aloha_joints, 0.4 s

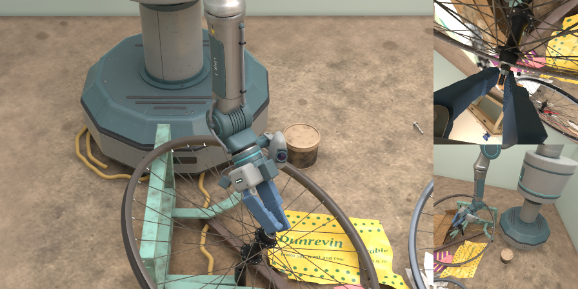R joints -21 109 66 -16 -44 -25, 596 265 232, 61 44 -66, -76 55 -34, 14. Torso joints 10. Camera 1488 172 1285, -73 -3 -68, -2 100 -2
[-0.361, 1.902, 1.153, -0.285, -0.766, -0.438, 0.15, 0.010]

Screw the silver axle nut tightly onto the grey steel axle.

[-0.368, 1.897, 1.161, -0.270, -0.766, -0.440, 0.34, 0.010]
